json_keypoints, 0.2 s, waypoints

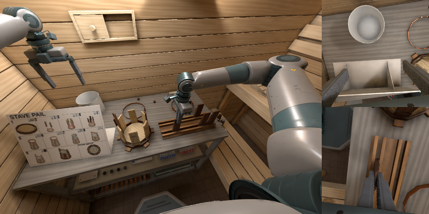R 495 -216 1001, 0 0 -100, 100 1 0, 7. L 723 334 1199, 0 0 -100, 0 -100 0, 128. Base. Camera 136 -19 1508, 69 -17 -71, -24 -97 0
{"right": {"points": [495.6, -216.3, 1120.6, 481.8, -216.1, 1000.6, 508.8, -215.8, 1000.5]}, "left": {"points": [722.9, 334.0, 1318.7, 722.8, 260.0, 1198.7, 722.7, 408.0, 1198.7]}, "base": [0.0, 0.0, 0.000]}

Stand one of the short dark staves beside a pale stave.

{"right": {"points": [494.8, -215.8, 1125.2, 484.5, -215.6, 1005.2, 504.5, -215.4, 1005.2]}, "left": {"points": [723.1, 333.8, 1318.5, 723.0, 260.0, 1198.4, 722.9, 408.0, 1198.6]}, "base": [0.2, -0.1, 0.000]}
